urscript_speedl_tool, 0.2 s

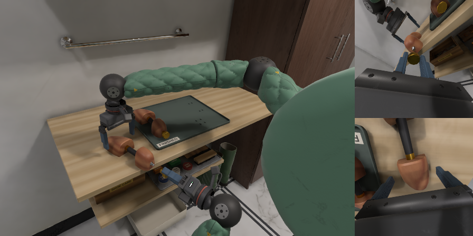R -196 501 655, 0 100 0, -62 0 -78, 110. L -9 524 505, -78 0 62, 29 89 36, 31. Base. Camera 546, 2 52 85, 100 -4 0

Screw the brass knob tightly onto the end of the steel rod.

speedl(in_tool([-0.003, 0.002, 0.073, -0.01, 0.01, 0.04]), a=5) # right
rq_move(0) # right
speedl(in_tool([-0.001, -0.002, 0.026, 0.00, 0.00, 0.00]), a=5) # left
rq_move(198) # left
set_base([0.000, 0.000, 0.00])
